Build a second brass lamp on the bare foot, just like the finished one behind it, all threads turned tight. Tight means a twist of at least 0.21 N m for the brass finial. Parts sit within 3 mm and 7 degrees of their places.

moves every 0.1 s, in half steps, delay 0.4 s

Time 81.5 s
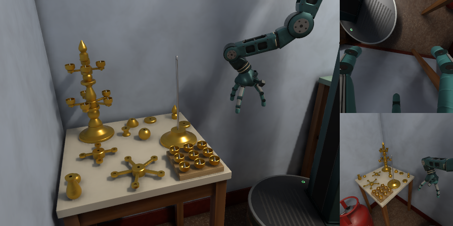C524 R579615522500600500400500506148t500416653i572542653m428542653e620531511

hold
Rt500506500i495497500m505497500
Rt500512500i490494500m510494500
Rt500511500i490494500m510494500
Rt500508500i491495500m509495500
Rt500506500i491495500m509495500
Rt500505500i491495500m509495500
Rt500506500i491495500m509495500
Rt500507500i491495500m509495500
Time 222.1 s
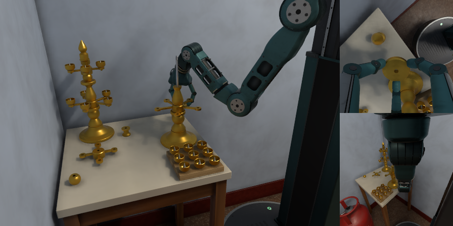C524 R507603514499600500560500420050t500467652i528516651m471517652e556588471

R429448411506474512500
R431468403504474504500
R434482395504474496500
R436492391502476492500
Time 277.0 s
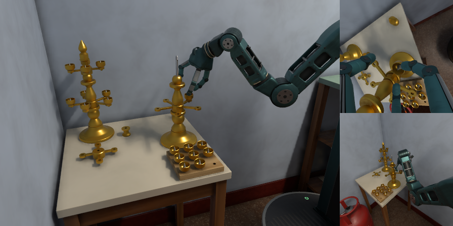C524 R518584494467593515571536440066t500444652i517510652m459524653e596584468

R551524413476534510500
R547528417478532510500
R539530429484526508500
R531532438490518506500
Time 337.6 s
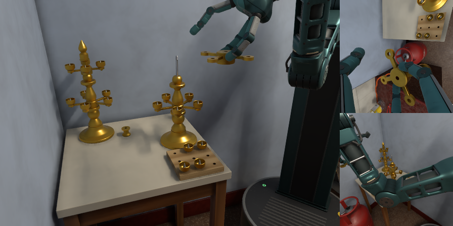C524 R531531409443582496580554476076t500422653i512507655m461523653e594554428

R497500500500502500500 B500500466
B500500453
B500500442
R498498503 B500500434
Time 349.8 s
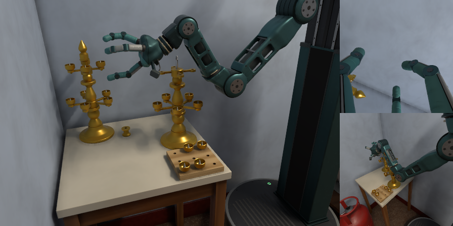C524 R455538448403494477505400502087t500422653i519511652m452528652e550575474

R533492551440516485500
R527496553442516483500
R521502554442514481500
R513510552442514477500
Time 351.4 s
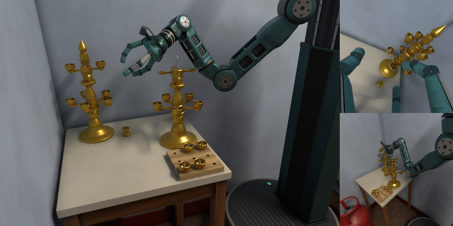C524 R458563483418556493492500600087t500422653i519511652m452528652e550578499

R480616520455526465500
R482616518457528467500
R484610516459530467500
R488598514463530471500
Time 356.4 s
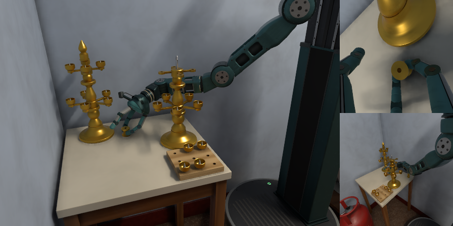C524 R449628491449579467551559563060t500422653i523513654m491505654e550576507

R500494500
R500486500
R500482500
R500482500
R500488500
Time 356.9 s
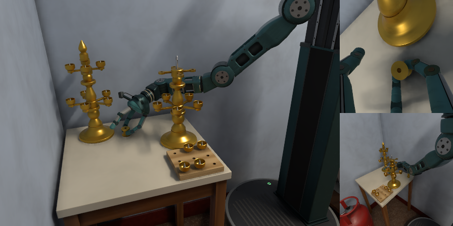C524 R449628491449580467551559563060t500422653i523513654m491505654e550576507

hold
hold
R506482494502494500500
R510460488500488500500
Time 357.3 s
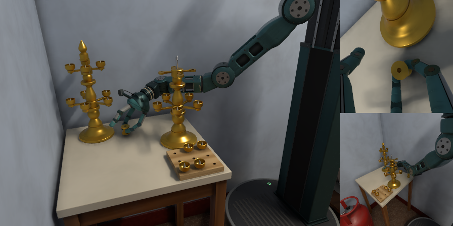C524 R449625491449580467551559563060t500422653i523513654m491505653e551577507

R516432478500482500500
R521412472500480500500
R523396466500480502500
R521392462500480502500
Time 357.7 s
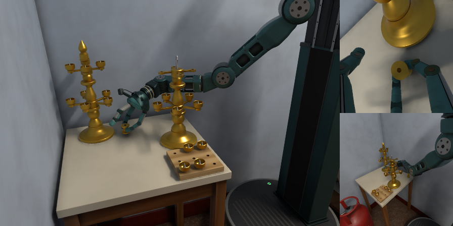C524 R450622491450580466549558565060t500422653i523513654m491505653e551577507

R513390462500482500500
R507390464500484500500
R499388468498486500500
R495388470498486502500
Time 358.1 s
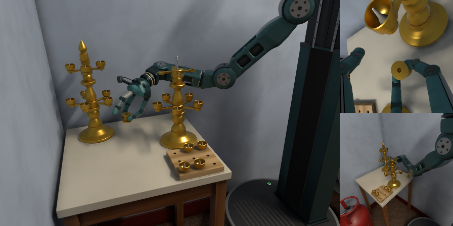C524 R454604484455579459539559571060t500422653i523513654m491505653e551577506

R491386472500486502500
R491390472500486500500
R492400476500488500500
R494416480500490500500
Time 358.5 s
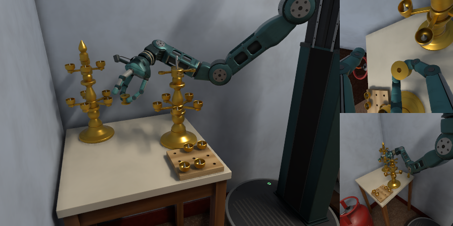C524 R455581477459579454531559574060t500422653i523513654m491505653e543569505

R496440486500494502500
R498460490
R500480496500498500500
hold
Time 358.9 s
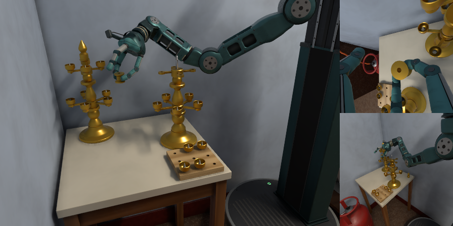C524 R453558471464579451523559577060t500422653i523513654m491505653e534557505

hold
hold
R500500500
B499500500
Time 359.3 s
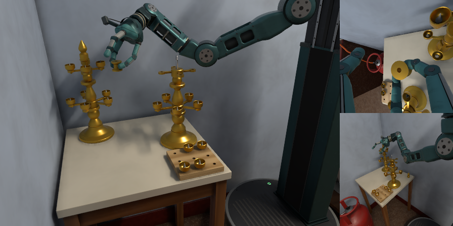C524 R453552470464579450522559578060t500422653i523513654m491505653e532553504

B491500500
B476500500
B460500500
B450500500
B448500500
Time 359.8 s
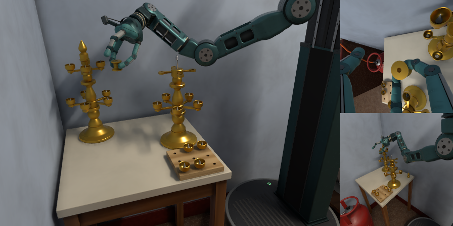C524 R453552470464579450522559578060t500422653i523513654m491505653e533553505

B454500500
B468500500
B486500500
hold
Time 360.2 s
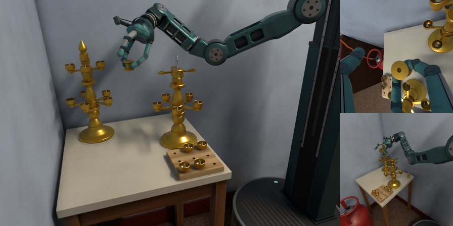C524 R473552476464579450522559578060t500422653i523513654m491505653e551553510

hold
hold
hold
hold
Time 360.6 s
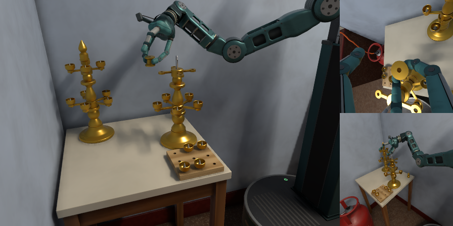C524 R481552478464579450522559578060t500422653i523513654m491505653e559553512

hold
hold
hold
hold
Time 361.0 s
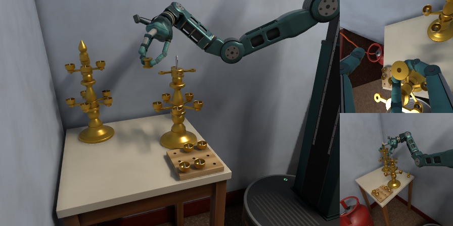C524 R480552478464579450522559578060t500422653i523513654m491505653e559553512

hold
R512480494500496500500
R524462486500488500500
R547444473500478500500
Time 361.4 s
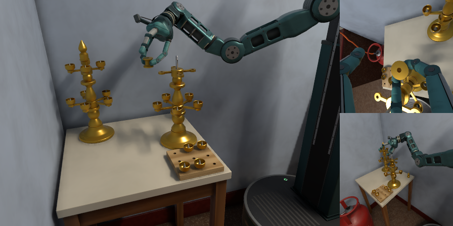C524 R480553478464579450522559578060t500422653i523513654m491505653e559553512

R569438465500470500500
R583450468500466500500
R582470478500466500500
R566488489498472498500
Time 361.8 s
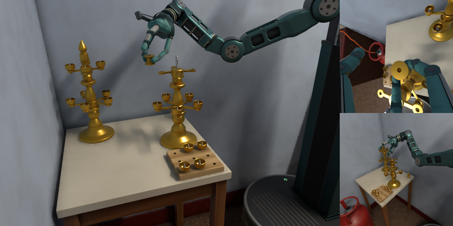C524 R483548476467579448518559579060t500422653i523513654m491505653e558551512

R544498499498480498500
R522502502
hold
R502500500
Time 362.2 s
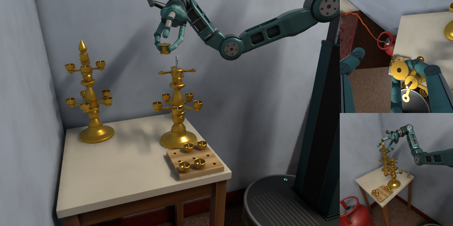C524 R501538470480579442497559581060t500422653i523513654m491505653e557551511

hold
R502500502
R504502516
R507506530500500502500
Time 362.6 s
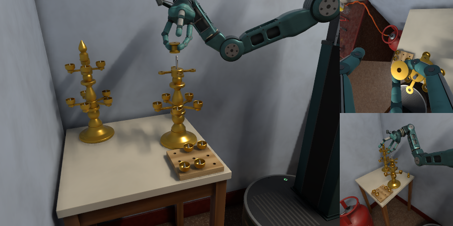C524 R504539470483579440495560580060t500422653i523513654m491505653e558551512

R507512534500500504500
R507516530
R504516518
R502514506
R500514500
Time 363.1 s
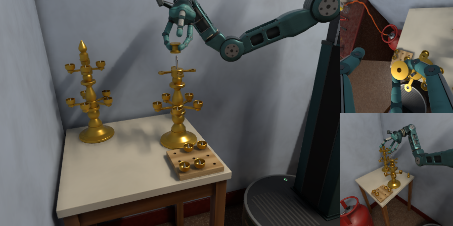C524 R505540475482578440494559580060t500422653i523513654m491505653e559553515

R500512500
R500508500
hold
hold
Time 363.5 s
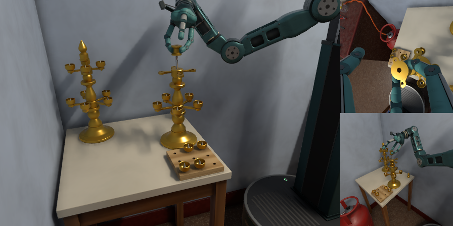C524 R505543477482578440493560580060t500422653i523513654m491505653e561555516

hold
R502512500
R502528500
R500540500
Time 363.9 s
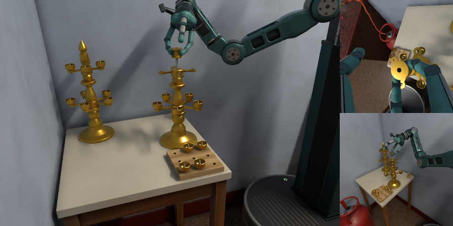C524 R505545477482578440494559580060t500422653i523513654m491505653e561556516

R500542500
R500534500
R500522500
R500510500
hold
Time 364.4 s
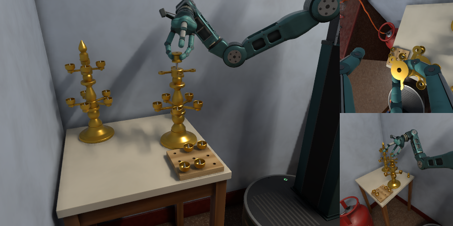C524 R505552477482578440494560580060t500422653i523513654m491505653e563560515

hold
Ri510506500m493504500
Ri509505500
Rm493504500
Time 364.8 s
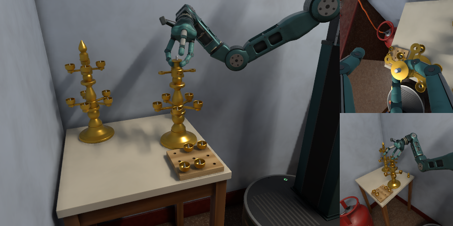C524 R505555477482578440493560580060t500422653i523513654m491505653e565562515

Ri510506499m493504499
Rm493504500
Ri505503499m492504500
hold
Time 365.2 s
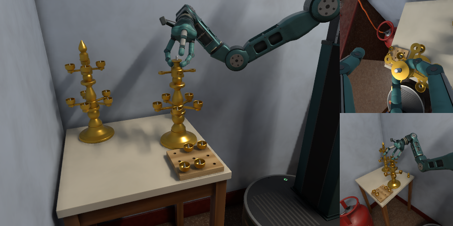C524 R505555477482578440494559580069t500422653i530517654m487508653e565562515

hold
Ri499500500
hold
hold
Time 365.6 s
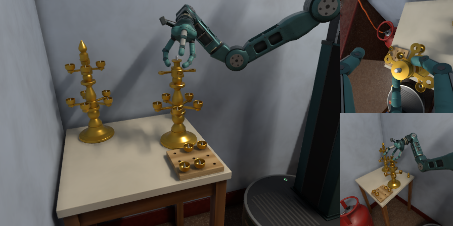C524 R505555477482578440494559580081t500422653i537522653m478512653e565562515

R504492512
R506484524
R507478540502500504500
R507478546506498508500
R497482542516498520500
R483488528525498533500
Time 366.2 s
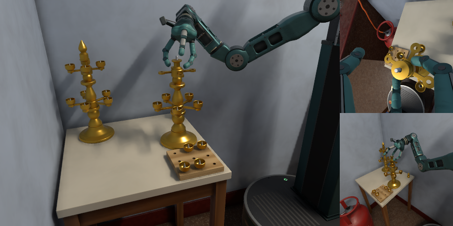C524 R506553479482578441494559580082t500422653i537521653m476514653e564561517

R470488513533496543500
R460488501535494549500
R452488485537492551500
R449490471537492551500
